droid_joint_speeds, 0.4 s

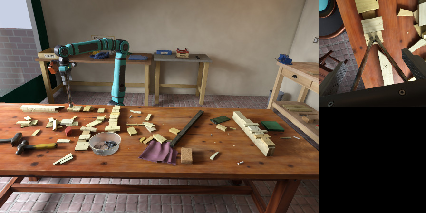R joints 42 -15 107 2 89 48, 393 -285 1023, 0 3 -100, 100 1 0, 104. Base. Camera 1882 379 1543, -90 3 -44, 2 100 4

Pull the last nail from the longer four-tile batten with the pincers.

[0.00, 0.00, 0.00, 0.00, -0.01, 0.00, 0.05, 0.000, 0.000, 0.000]
